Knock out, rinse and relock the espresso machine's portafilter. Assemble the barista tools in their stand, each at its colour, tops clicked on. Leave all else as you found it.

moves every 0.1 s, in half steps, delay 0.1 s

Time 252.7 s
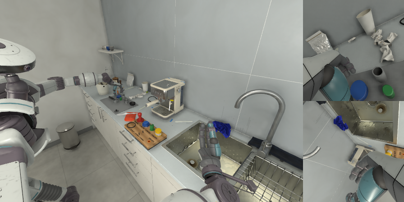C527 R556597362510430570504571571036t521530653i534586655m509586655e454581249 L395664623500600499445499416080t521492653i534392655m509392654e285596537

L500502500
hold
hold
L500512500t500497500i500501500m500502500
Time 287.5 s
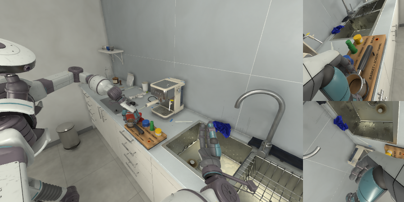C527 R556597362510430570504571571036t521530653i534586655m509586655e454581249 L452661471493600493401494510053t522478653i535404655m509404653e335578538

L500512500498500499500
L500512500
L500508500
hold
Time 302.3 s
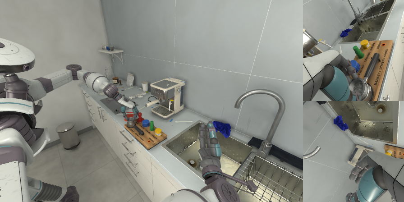C527 R556597362510429570504571571036t521530653i534586655m509586655e455581249 L452652471501600500400501502035t522470654i534415654m509415654e334574538

L499534502
L499536502
L499536502
L499536502t500497499
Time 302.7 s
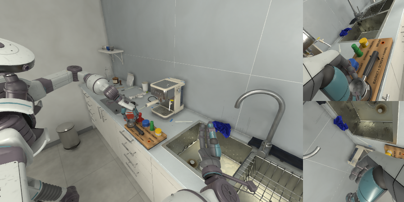C527 R556597362510429570504571571036t521530653i534586655m509586655e455581249 L452656470501600500400501502035t521470653i534415654m509414654e334576538

L499534502t501492499i500503500m500503500
L499534502t501486497i499505499m500505498e507512498
Lt502482496i499507499m500507498
L499524502t502483497m500505499
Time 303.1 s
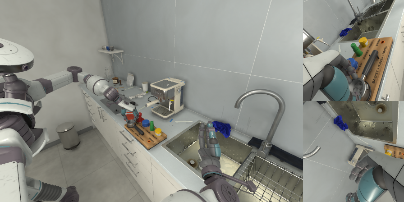C527 R555597362510429570504571571036t521530653i534586655m509586655e455581249 L452657470502600500400502502033t521470653i533415654m509418653e334578538

L499506504t502485497i500506499m500501500
L499486502t502488498i500505500m500498501
L502464501t501493499i500504500m500496501
L504454499t500505501i500496501m500494502e505464498
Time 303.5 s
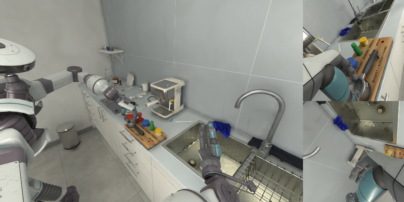C527 R556597362510430570504571570036t521530653i534586655m509586655e455581249 L452656471501600499400501501023t521463652i533420653m509420653e333577538

L501472498t500509502i500495501e505474498
L499492497t500508501e503490499
Lt500503500e503500499
hold
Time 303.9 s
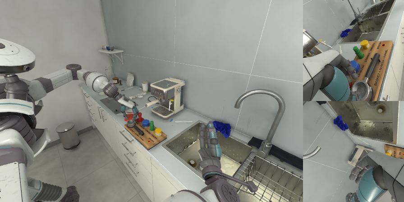C527 R556597362510429570504571571036t521530653i534586655m509586655e454581249 L452651470500600500400500502035t522470653i533415655m509415654e334573538

L499502502
hold
hold
hold
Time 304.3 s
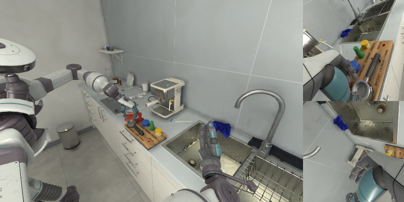C527 R556597362510429570504571571036t521530653i534586655m509586655e454581249 L452651471500600500400500502035t521470653i533415655m509415654e334573538

hold
hold
hold
hold
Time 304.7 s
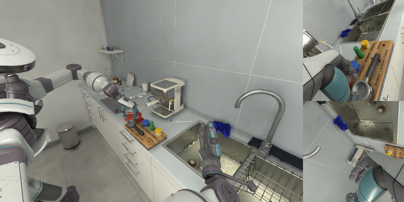C527 R556597362510429570504571571036t521530653i534586655m509586655e454581249 L452651471500600500400500502035t521470653i533415655m509415654e334573538

hold
Lt500502501i500497501m500501500
Lt499512502i498485503m499511493
Lt499527502i495471502m498523472
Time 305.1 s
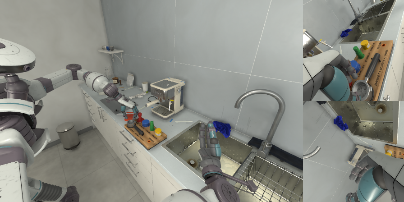C527 R556597362510429570504571571036t521530653i534586655m509586655e454581249 L452651471500600500400500502037t521471654i533413655m509416654e334573538

Lt500536499i491466499m499529450
Lt501532497i493471496m500517451
Li493484496
Lm501501488
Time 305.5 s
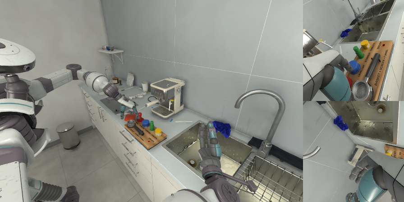C527 R556597362510429570504571571036t521530653i534586655m509586655e454581249 L452651471500600500400500502080t521510653i525374654m508445600e334573538

Lm501501496
hold
Lt500495501i500506501
L493486508500496500500t500492501i500510502
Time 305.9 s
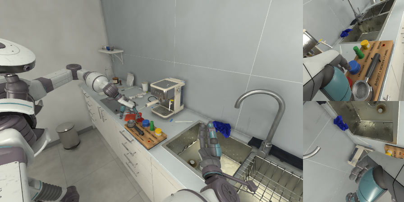C527 R556597362510429570504571571036t521530653i534586655m509586655e454581249 L452651471500600500400500502085t522514652i522371653m509446594e334573538

L483466524500492500500t500489501i500512501
L461456556500484500500t500489500i500511500
L439460589500474500500t500489500i500511500e402480513
L423482613500466500500t500489500i500511500e384492510
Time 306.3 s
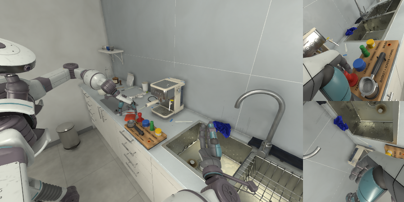C527 R556597362510429570504571571036t521530653i534586655m509586655e455581249 L447644478500600500400500494063t522500653i522386654m509446593e327571539

L419504618500464500500t500489500i500511500e382506505
L419528618499464502500t500489500i500511500e390520500
L421540617501466503500t500489500i500511500e396522495
L421548617501466503500t499489500i500511500e401528491
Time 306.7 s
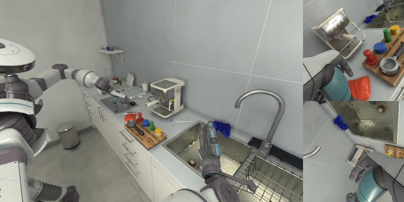C527 R556597362510430570504571571036t521530653i534586655m509586655e454581249 L431646502500600499405500469043t522487653i522400654m509446593e303571540

L422544619502464501500t500490500i501511500e405520488
L421546618502464501500t500491500i501509500e412522484
L419546616502466501500t500491500i500504500e417522482
L431540601502470501500t500501500i499500500e436514484
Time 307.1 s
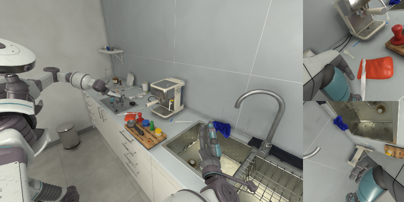C527 R556597362510430570504571571036t521530653i534586655m509586655e454581249 L415655526500600500415500447025t521475653i523413654m509446593e283576538

L448540577502476501500t501489498i502513498m500500498
L471530547502486501500t500499500i500501500m500500499
L486520521500492500500
L496510505t501486497i502512497m500500498
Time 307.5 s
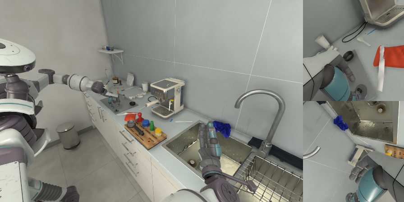C527 R556597362510430570504571571036t521530653i534586655m509586655e454581249 L405662541500600500424500435016t522469653i523418654m509446592e273579535

L499504502t500500501i500499500m500500501
Li499496501
Li498491502
Lt499500500
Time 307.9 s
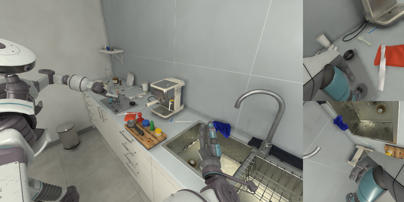C527 R556597362510429570504571571036t521530653i534586655m509586655e454581249 L405663541500600500425500434016t522468654i523416654m509446593e273580535

L502508501t500494499i501503500
L502520501501502503500t500492499i501504500
L502530501t500494500i500504500
L500532500i500504500
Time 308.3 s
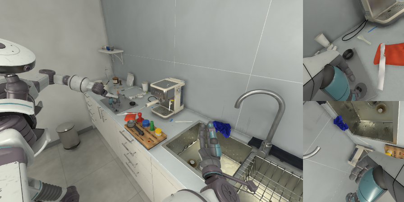C527 R556597362510429570504571571036t521530653i534586655m509586655e454581249 L405666541499600500424500435010t521463653i523418655m509446593e273580536

L500528500t500497500i500504500
L500520500t500496500i501504500
L500512500t500496500i501504500
Lt500496500i501504500
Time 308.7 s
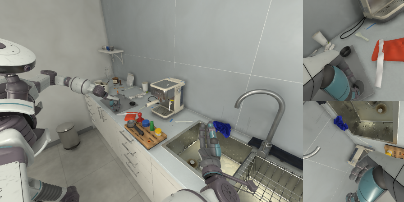C527 R556597362510430570504571571036t521530653i534586655m509586655e454581249 L405671541499600500424499435004t522459653i524423655m509446593e275582536

Lt500496500i500504500
Lt500496500i500504500
Lt499500500i499500500
Lt500497499i500503499m500500499
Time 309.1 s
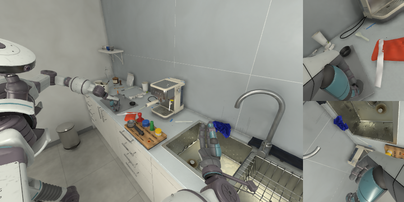C527 R556597362510429570504571571036t521530653i534586655m509586655e454581249 L405671541499600501424500435000t522456654i524426655m509446593e275582536

Lt501493498i501506498m500500496
Lt501491497i501509497
Lm500500496
L505488491500502500500t501491497i502509497m500500496
